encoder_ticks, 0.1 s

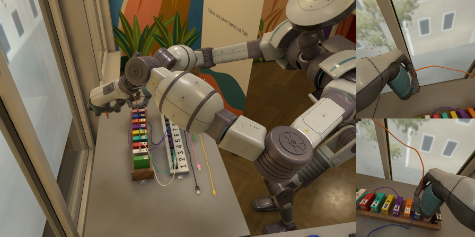R joints 91 37 -51 105 42 -77 67, 844 -83 154, 11 34 -93, 99 -15 7, 0, tips 24 47 133, 28 67 136, 9 55 78. L joints 121 40 -73 84 66 -68 60, 942 148 309, 10 -33 -94, -99 -15 -6, 0, tips 24 -46 134, 28 -68 136, 9 -56 79. Torso joints 370. Base. Camera 811 942 880, -12 -78 -61, -99 15 0
3080,2472,1467,3237,2525,1176,2812,0,24,47,133,28,67,136,9,55,78,3427,2503,1219,3009,2798,1276,2735,0,24,-46,134,28,-68,136,9,-56,79,370,0,0,2048

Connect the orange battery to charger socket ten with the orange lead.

3068,2478,1466,3242,2514,1183,2820,0,28,70,119,33,45,120,9,55,78,3409,2509,1221,3012,2791,1296,2741,1,28,-69,120,33,-45,118,9,-56,79,371,0,0,2048
